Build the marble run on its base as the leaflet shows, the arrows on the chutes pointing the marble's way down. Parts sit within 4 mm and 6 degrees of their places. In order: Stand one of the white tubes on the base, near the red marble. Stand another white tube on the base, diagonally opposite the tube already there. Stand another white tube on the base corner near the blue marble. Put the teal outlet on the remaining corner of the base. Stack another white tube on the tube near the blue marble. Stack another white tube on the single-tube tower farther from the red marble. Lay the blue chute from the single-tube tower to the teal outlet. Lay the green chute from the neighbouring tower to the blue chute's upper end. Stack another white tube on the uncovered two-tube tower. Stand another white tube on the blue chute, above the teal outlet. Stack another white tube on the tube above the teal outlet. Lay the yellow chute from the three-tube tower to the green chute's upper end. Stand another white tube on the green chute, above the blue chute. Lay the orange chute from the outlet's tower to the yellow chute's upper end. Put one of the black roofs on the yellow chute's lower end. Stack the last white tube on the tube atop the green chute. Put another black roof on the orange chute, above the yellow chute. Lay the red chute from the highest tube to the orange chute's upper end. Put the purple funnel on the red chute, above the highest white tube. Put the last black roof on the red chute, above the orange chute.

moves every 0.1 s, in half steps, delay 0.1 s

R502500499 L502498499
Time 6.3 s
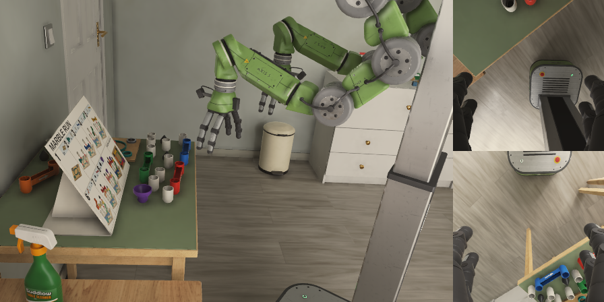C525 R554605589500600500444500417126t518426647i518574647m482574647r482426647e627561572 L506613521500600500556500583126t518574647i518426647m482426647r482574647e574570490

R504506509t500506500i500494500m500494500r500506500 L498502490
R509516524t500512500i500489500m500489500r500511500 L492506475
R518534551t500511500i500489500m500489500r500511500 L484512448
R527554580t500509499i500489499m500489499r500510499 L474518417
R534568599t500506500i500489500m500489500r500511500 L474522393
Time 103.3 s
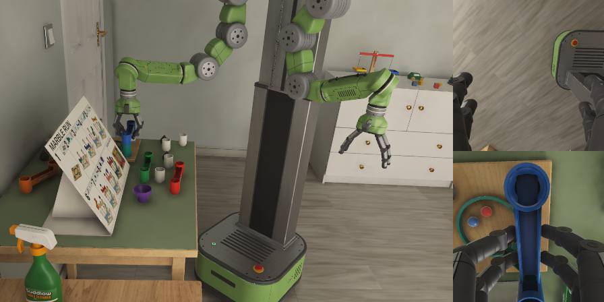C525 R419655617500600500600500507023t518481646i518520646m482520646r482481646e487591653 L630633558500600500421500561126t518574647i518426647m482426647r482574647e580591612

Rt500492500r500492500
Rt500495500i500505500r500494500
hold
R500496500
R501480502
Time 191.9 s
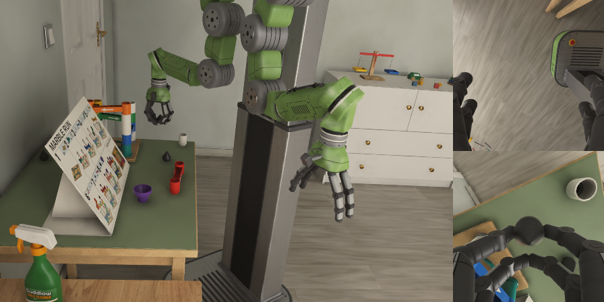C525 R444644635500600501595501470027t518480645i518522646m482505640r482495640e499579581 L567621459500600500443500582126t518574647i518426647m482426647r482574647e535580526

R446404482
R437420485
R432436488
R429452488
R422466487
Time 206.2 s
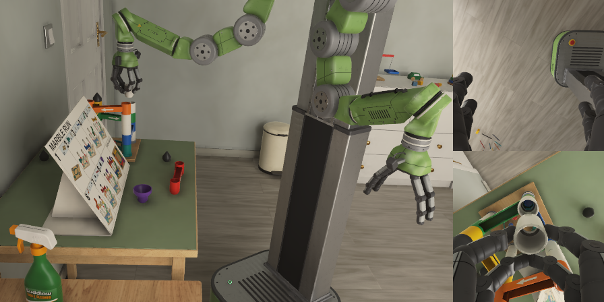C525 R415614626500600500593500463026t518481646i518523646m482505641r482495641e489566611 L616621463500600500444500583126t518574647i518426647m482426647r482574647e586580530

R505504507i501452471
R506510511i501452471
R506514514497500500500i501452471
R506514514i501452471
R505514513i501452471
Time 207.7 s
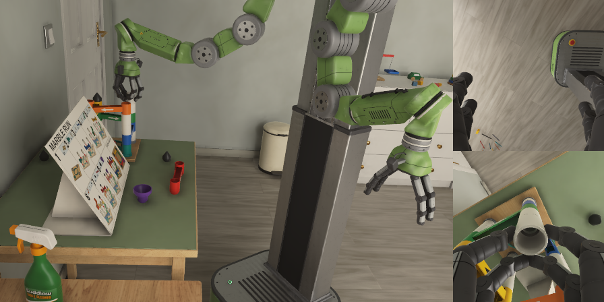C525 R416623629500600500593500463026t518482646i518523646m482505641r482495641e490569613 L616621463500600500444500583126t518574647i518426647m482426647r482574647e586580530

hold
hold
R503508500t501525488i501462481m500477486r500523486
R503502500t500509497i500486496m500492496r500508496
R503502500t500499500i500500501m500500501r500500501
Ri500501500m500501500r500499500
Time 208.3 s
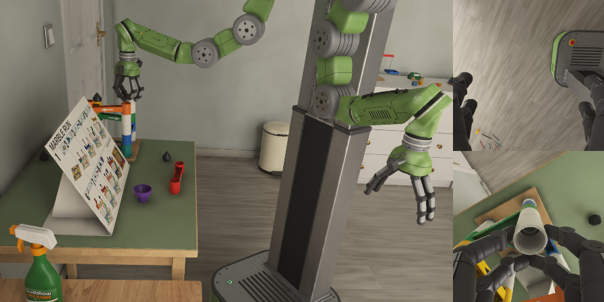C525 R416623629500600500593500463027t518481646i518523646m482505641r482495641e490569613 L616621463500600500444500583126t518574647i518426647m482426647r482574647e586580530

Rt500498500i500501500m500501500r500499500
R503500500t500498500i500501499m500501499r500499499
Rt500495500i500504500m500508501r500492501
R503496500500500500500t500489500i500510500m500518503r500482503
Rt500492500i500508500m500519504r500481504
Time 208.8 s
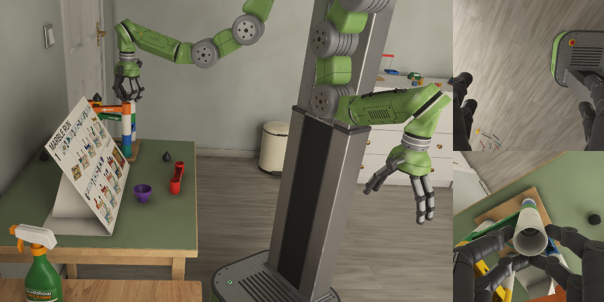C525 R416623629501600499593499463034t518477646i518527646m482509642r482491642e490569613 L616621463500600500444500583126t518574647i518426647m482426647r482574647e586580530

Ri500504500m500515503r500485503
Rt501500500i500499500m500509502r500491502
Ri500497500
hold
R506498500
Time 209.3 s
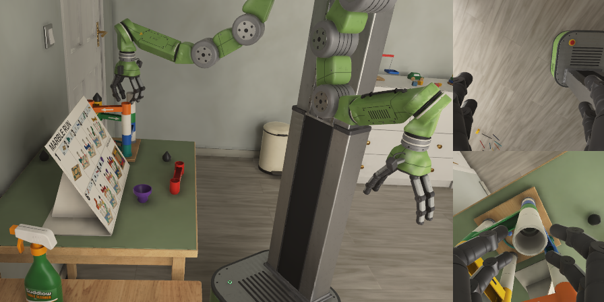C525 R416623629501600499593499463047t519469646i518532647m482530647r482470647e490569613 L616621463500600500444500583126t518574647i518426647m482426647r482574647e586580530

Rm500501500r500499500
R503498500
hold
hold
R503482500
R503466500
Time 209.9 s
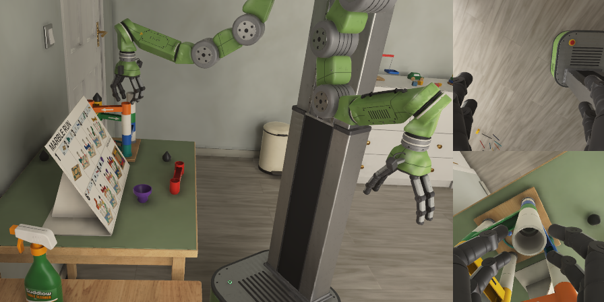C525 R417623629501600499593499463046t519469646i518531647m482531647r482469647e491569613 L616621463500600500444500583126t518574647i518426647m482426647r482574647e586580530

R503456500
R504458498
R507464495
R512470490
R522478479
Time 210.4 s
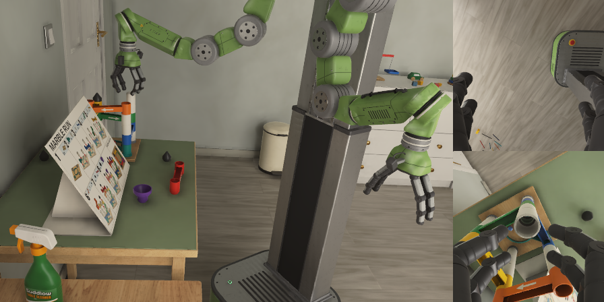C525 R417614629500600499593499463046t519469646i518531647m482531647r482469647e490567612 L616621463500600500444500583126t518574647i518426647m482426647r482574647e586580530

R531486469
R539500463
R541508461500502500500
R539516466
R540526468
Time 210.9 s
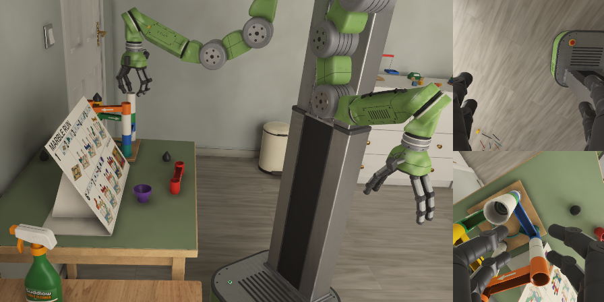C525 R425613620500600499592500462046t519469646i518531647m482531647r482469647e497569609 L616621463500600500444500583126t518574647i518426647m482426647r482574647e586580530

R547546467500502500500
R558566463
R569582460500504500500
R573590458
R573594458500504500500
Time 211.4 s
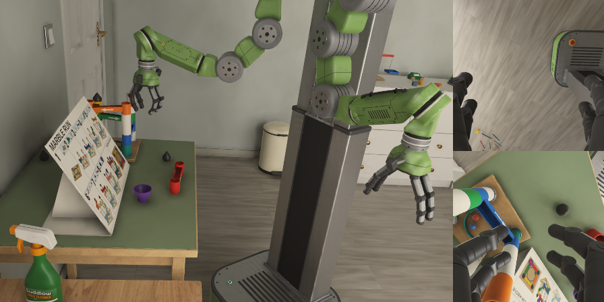C525 R439628611500600500592500460046t519469646i518531647m482531647r482469647e512578605 L616621463500600500444500583126t518574647i518426647m482426647r482574647e586580530

R570594459
R565590462499502501500
R556580465499502501500
R541556475
R528534485
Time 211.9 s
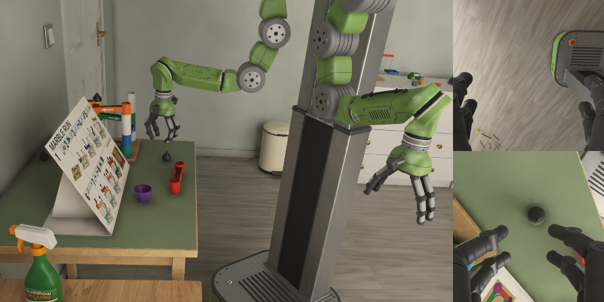C525 R455651601500600500591500458046t519469646i518531647m482531647r482469647e531585602 L616621463500600500444500583126t518574647i518426647m482426647r482574647e586580530

R511516494
hold
hold
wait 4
R499500501
hold
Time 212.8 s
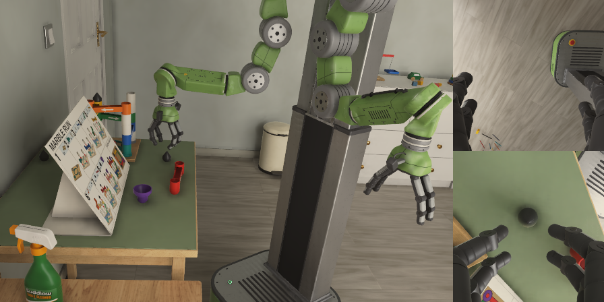C525 R457654600500600500591500458046t519469646i518531647m482531647r482469647e534585602 L616621463500600500444500583126t518574647i518426647m482426647r482574647e586580530

hold
hold
R501526499
R500554497
R500568497
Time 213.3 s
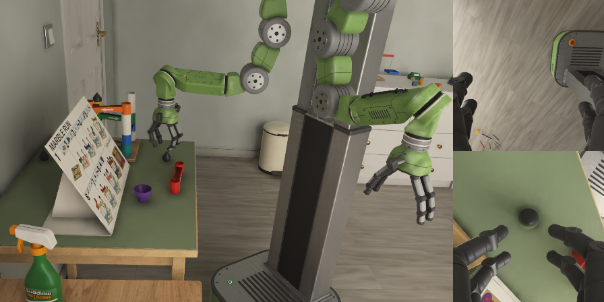C525 R457657600500600500591500458046t519469646i518531647m482531647r482469647e534586602 L616621463500600500444500583126t518574647i518426647m482426647r482574647e586580530

R499564499
R500546500
R500526500
R501512501
R501506501
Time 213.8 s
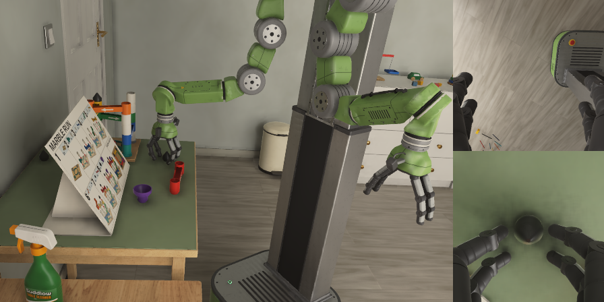C525 R457670599500600500591500458046t519469646i518531647m482531647r482469647e531587602 L616621463500600500444500583126t518574647i518426647m482426647r482574647e586580530

hold
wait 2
Rt500505500i500495500m500494500r500506500
Rt500511500i500489500m500489500r500511500
Rt500512500i500488500m500488500r500512500
Rt500511500i500488500m500488500r500512500
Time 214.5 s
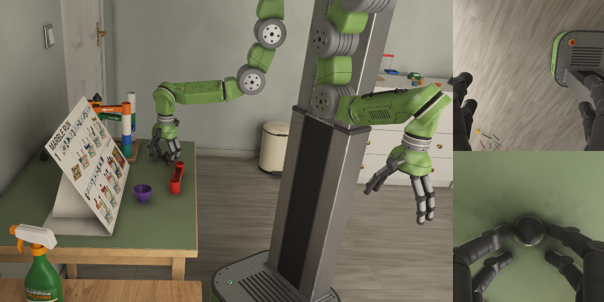C525 R457670599500600500591500458037t519474646i518527647m482526647r482474647e531587602 L616621463500600500444500583126t518574647i518426647m482426647r482574647e586580530

Rt500505498i500491497m500492497r500508497
Rt500517492i500473488m500478489r500522489
Rt500528484i500458475m500466478r500534478
Rt500532483i500457474m500469479r500531479
R500490500t500534482i500454472m500472482r500527482
